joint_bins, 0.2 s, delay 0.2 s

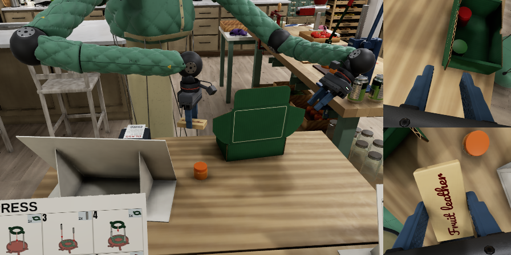R joints 57 54 -79 115 62 -82 26, 664 -256 956, 6 -1 -100, 57 -82 5, 50. L joints 49 22 -39 65 86 -99 -89, 895 137 996, -31 -61 -73, -89 45 0, 36. Torso joints 874. Base. Camera 1409 -793 1449, -71 51 -49, 59 81 -2

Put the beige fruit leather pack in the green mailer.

130 109 123 119 126 125 117 109 128 128 128 128 128 128 128 83 129 128 128 128
